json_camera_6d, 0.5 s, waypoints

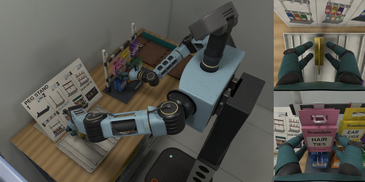R -92 -130 1428, -82 -28 50, 55 -65 53, 65, tips 19 -40 131, 19 41 131, -19 41 131, -19 -40 131. L -342 213 1324, -21 50 84, 59 -62 52, 33, tips 19 24 131, 19 -24 131, -19 -25 131, -19 25 131. Base. Camera 2015, 0 -63 -77
{"right": {"position": [-0.092, -0.130, 1.428], "rotation": [-0.175, -0.709, -0.683, 0.551, -0.646, 0.529], "gripper": 0.065, "thumb": [0.019, -0.040, 0.131], "index": [0.019, 0.041, 0.131], "middle": [-0.019, 0.041, 0.131], "ring": [-0.019, -0.040, 0.131]}, "left": {"position": [-0.342, 0.213, 1.324], "rotation": [-0.778, -0.608, 0.162, 0.592, -0.620, 0.515], "gripper": 0.033, "thumb": [0.019, 0.024, 0.131], "index": [0.019, -0.024, 0.131], "middle": [-0.019, -0.025, 0.131], "ring": [-0.019, 0.025, 0.131]}, "base": [0.000, 0.000, 0.000]}

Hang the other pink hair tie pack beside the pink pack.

{"right": {"position": [-0.091, -0.130, 1.428], "rotation": [-0.175, -0.709, -0.683, 0.550, -0.646, 0.529], "gripper": 0.065, "thumb": [0.019, -0.042, 0.131], "index": [0.019, 0.041, 0.131], "middle": [-0.019, 0.041, 0.131], "ring": [-0.019, -0.042, 0.131]}, "left": {"position": [-0.342, 0.212, 1.324], "rotation": [-0.777, -0.609, 0.161, 0.592, -0.619, 0.515], "gripper": 0.024, "thumb": [0.019, 0.021, 0.132], "index": [0.019, -0.020, 0.132], "middle": [-0.019, -0.019, 0.131], "ring": [-0.019, 0.019, 0.131]}, "base": [0.000, 0.000, 0.000]}
